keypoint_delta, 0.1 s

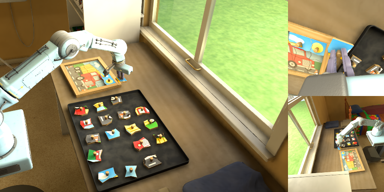R -75 841 1266, 8 99 13, 86 0 -51, 13. Base. Camera 1689, 4 61 79, 100 -7 0

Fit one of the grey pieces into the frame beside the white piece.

R468500539503500497495500502 B500500500
